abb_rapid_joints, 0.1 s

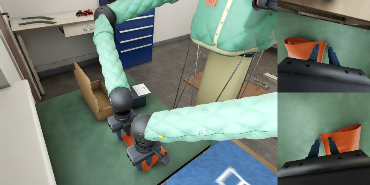R joints 75 15 -104 85 76 -72 -13, 759 92 772, 0 -1 -100, -100 5 0, 30. L joints 86 42 -119 96 82 -59 -36, 765 252 770, 0 0 -100, 100 -5 0, 30. Torso joints 747. Base. Camera 974 515 1374, -45 -65 -61, -83 56 1
T_ROB_R: MoveAbsJ [75.2,15.4,-103.6,85.3,75.8,-71.8,-13.3], vmax, fine, tool0;
T_ROB_R: g_MoveTo 30.4;
T_ROB_L: MoveAbsJ [86.0,42.3,-119.1,96.0,82.2,-58.9,-36.1], vmax, fine, tool0;
T_ROB_L: g_MoveTo 30.3;
Set_torso [747.1];
Set_base [0.0,0.0,0.0];

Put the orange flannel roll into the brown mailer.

T_ROB_R: MoveAbsJ [75.1,16.1,-103.1,86.0,75.8,-71.2,-13.3], vmax, fine, tool0;
T_ROB_R: g_MoveTo 44.4;
T_ROB_L: MoveAbsJ [86.2,42.5,-119.0,96.3,82.3,-59.0,-36.0], vmax, fine, tool0;
T_ROB_L: g_MoveTo 70.3;
Set_base [0.1,0.0,0.0];
